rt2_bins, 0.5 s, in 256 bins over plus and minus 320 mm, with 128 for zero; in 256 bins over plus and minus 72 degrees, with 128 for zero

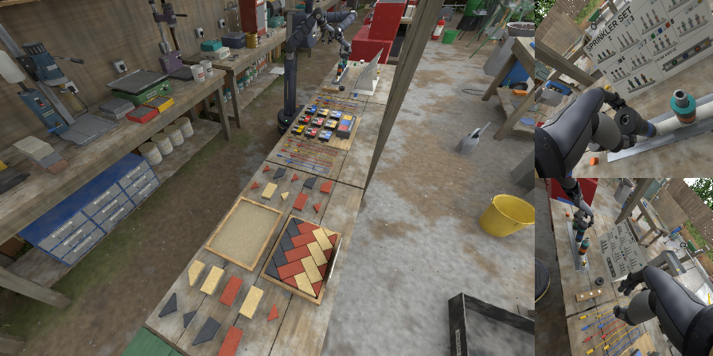R 371 -480 423, 0 1 -100, 71 71 0, 27, tips 15 26 124, 23 68 126, 7 68 125, -10 40 66, -21 39 59. L 439 -1 191, 0 0 -100, -99 -12 0, 47, tips 15 -14 124, 24 -77 125, 6 -75 125, -10 -42 56, -22 -42 51. Base. Camera 864 -2421 959, -34 60 -72, 89 45 -5

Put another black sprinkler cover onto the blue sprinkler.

0 128 128 128 128 128 128 182 128 128 128 128 128 128 128 128 128 128 128 128 128 128 128 128 128 120 128 129 128 170 128 128 128 128 128 128 128 128 128 128 128 128 128 128 128 128 128 128
